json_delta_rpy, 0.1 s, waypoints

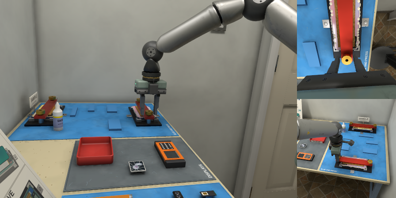R 535 -363 54, 0 0 -100, -100 -4 0, 40. Base. Camera 729 413 299, -23 -94 -24, -97 22 6

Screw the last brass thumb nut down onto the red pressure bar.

{"arm": {"position": {"x": 0.0, "y": 0.1, "z": 0.4}, "rotation": {"roll": 0.0, "pitch": 0.0, "yaw": 28.5}}, "base": {"forward": -0.5, "left": 0.0, "turn_left": 0.0}}
